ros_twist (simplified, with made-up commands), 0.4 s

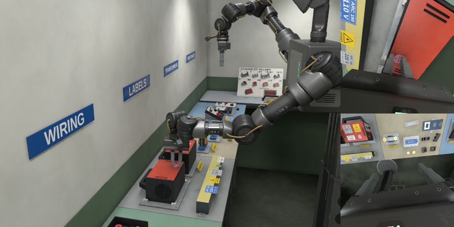R 452 -356 1359, 0 0 -100, 0 -100 0, 110. L 644 185 979, 1 0 -100, 100 2 1, 19. Base. Camera 479 1523 1612, 14 -95 -28, -99 -14 -1

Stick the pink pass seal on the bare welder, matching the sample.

right_twist: {linear: {x: 0.000, y: 0.000, z: 0.000}, angular: {x: 0.00, y: 0.00, z: 0.00}}
right_gripper: {position: 0.110}
left_twist: {linear: {x: -0.001, y: -0.001, z: -0.001}, angular: {x: 0.00, y: 0.00, z: 0.00}}
left_gripper: {position: 0.018}
cmd_vel: {linear: {x: 0.000, y: 0.000}, angular: {z: 0.000}}
